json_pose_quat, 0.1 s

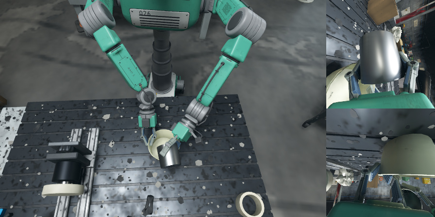R 697 17 63, 74 12 -67, -5 99 12, 5. L 766 102 146, 80 -49 -34, 18 -34 92, 82. Base. Camera 946 103 858, -48 -5 -88, -10 99 0
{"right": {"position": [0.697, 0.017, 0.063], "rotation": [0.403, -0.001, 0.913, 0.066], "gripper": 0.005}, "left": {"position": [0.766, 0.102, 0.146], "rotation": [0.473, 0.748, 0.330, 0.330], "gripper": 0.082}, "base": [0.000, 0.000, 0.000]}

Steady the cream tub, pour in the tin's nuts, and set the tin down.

{"right": {"position": [0.697, 0.017, 0.062], "gripper": 0.000}, "left": {"position": [0.760, 0.098, 0.146], "rotation": [0.475, 0.739, 0.278, 0.388], "gripper": 0.072}}
